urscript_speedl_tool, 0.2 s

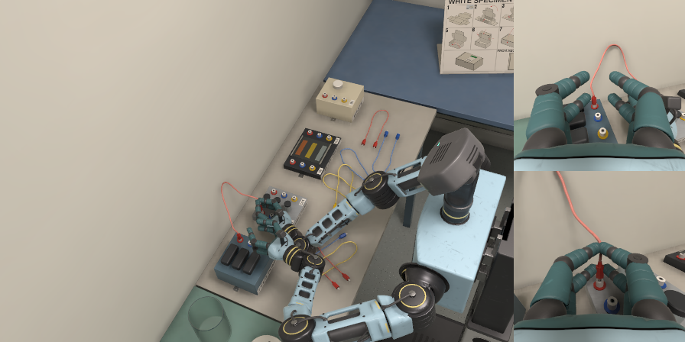R -195 1533 1100, -62 -3 78, 78 0 62, 0, tips 18 -4 131, 19 5 131, -19 11 131, -19 -10 131. L -196 1434 936, -74 2 68, 68 5 73, 26, tips 19 21 131, 19 -21 131, -19 -21 131, -19 21 131. Base. Camera 1615, -10 77 63, 99 13 0

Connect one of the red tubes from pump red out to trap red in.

speedl(in_tool([-0.011, -0.004, -0.012, 0.00, -0.17, 0.01]), a=5) # right
rq_move(255) # right
set_thumb([0.000, 0.000, 0.000]) # right
set_index([0.000, 0.000, 0.000]) # right
set_middle([0.000, 0.000, 0.000]) # right
set_ring([0.000, 0.000, 0.000]) # right
speedl(in_tool([0.000, 0.000, 0.000, 0.00, 0.00, 0.00]), a=5) # left
rq_move(197) # left
set_thumb([0.000, 0.000, 0.000]) # left
set_index([0.000, 0.000, 0.000]) # left
set_middle([0.000, 0.000, 0.000]) # left
set_ring([0.000, 0.000, 0.000]) # left
set_base([0.000, 0.000, 0.00])
